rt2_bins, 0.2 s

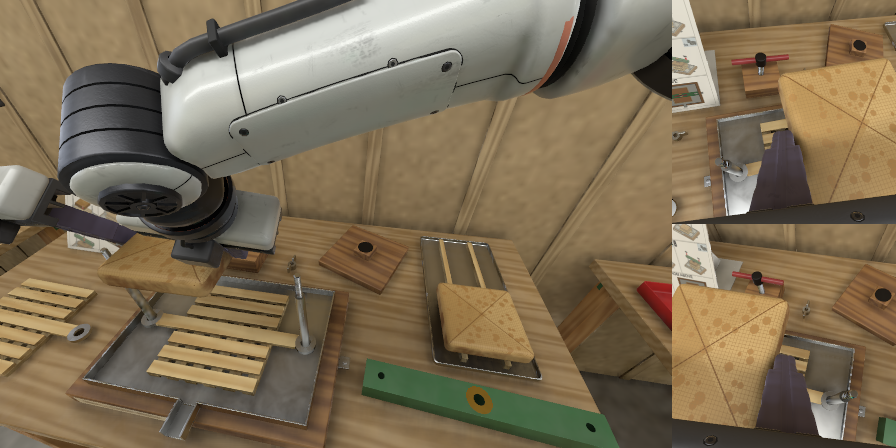R 443 139 1028, 56 13 -82, -3 -98 -18, 0. L 467 311 1027, 49 -29 -82, -26 -95 18, 0. Base. Head 0 38. Camera 157 0 1297, 79 0 -62, 0 -100 0

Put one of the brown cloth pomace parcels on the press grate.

0 128 128 95 128 128 126 255 128 128 95 128 128 128 255 128 128 128 128 128
